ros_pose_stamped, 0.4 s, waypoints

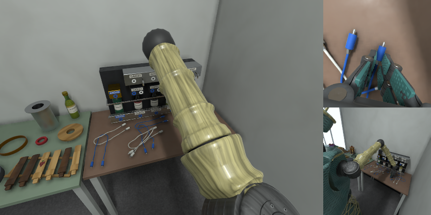R 567 -700 19, -2 5 -100, 93 37 0, 13. Base. Head -42 37. Camera 115 -58 761, 59 -54 -60, -67 -74 0
pose: {position: {x: 0.5671, y: -0.6999, z: 0.0191}, orientation: {x: -0.560, y: -0.828, z: -0.015, w: 0.022}}
gripper: {position: 0.0134}
base: {forward: 0.0000, left: 0.0000, turn_left: 0.000}
head: {pan: -0.734, tilt: 0.646}

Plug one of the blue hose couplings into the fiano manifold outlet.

pose: {position: {x: 0.5812, y: -0.6992, z: 0.0591}, orientation: {x: -0.560, y: -0.828, z: -0.015, w: 0.029}}
gripper: {position: 0.0000}
base: {forward: -0.0002, left: 0.0000, turn_left: -0.001}
head: {pan: -0.732, tilt: 0.646}
